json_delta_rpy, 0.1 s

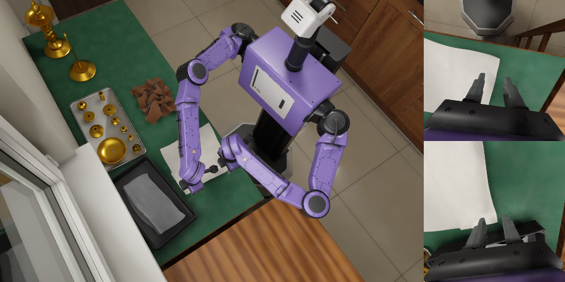R 555 49 58, 0 0 -100, 14 99 0, 36. L 387 73 57, 0 0 -100, 14 99 0, 41. Base. Camera 797 327 1335, -31 -27 -91, -76 65 7

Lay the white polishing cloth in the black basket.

{"right": {"position": {"x": -1.8, "y": -11.8, "z": 0.4}, "grip": 0.41}, "left": {"position": {"x": -1.9, "y": -11.5, "z": 0.4}, "rotation": {"roll": 0.2, "pitch": -0.3, "yaw": -0.3}, "grip": 0.46}}
